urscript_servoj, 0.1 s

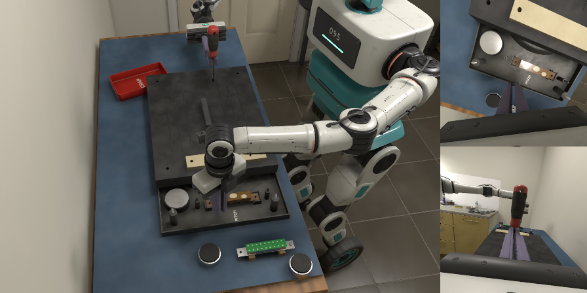R joints 101 81 -118 109 7 48 -110, 447 -183 225, 27 96 -6, 96 -27 0, 5. L joints 94 23 -95 46 -85 90 -53, 626 241 91, 0 0 -100, -97 -24 0, 8. Torso joints 365. Base. Camera 901 807 1020, -30 -61 -74, -90 43 1
servoj([1.7556, 1.4212, -2.0645, 1.8957, 0.1269, 0.8393, -1.9278]) # right
rq_move(245) # right
servoj([1.6415, 0.3961, -1.6629, 0.8098, -1.4805, 1.5707, -0.9212]) # left
rq_move(239) # left
set_torso([0.365])
set_base([0.000, 0.000, 0.0000])

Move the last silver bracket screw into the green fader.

rq_move(255) # right
servoj([1.6434, 0.4236, -1.6672, 0.8134, -1.4777, 1.5704, -0.4777]) # left
rq_move(240) # left
set_base([0.000, 0.000, -0.0001])
